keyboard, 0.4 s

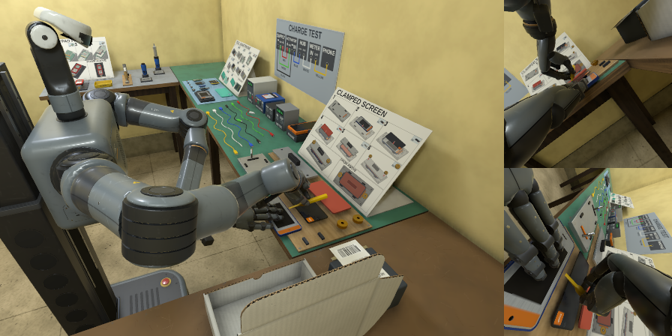R 160 544 660, 60 80 6, -12 1 99, 3, tips 17 35 123, 24 56 125, 6 53 124, -14 43 57. L 4 633 601, 34 93 13, -87 36 -34, 28, tips 57 -103 74, 33 -143 97, 6 -153 101, -22 -144 97. Base. Camera 1398, 0 55 84, 100 0 0

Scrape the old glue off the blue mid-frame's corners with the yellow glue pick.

R> a25 w58 i1 q6 l2 x3 L> x15 middle 0 1 1
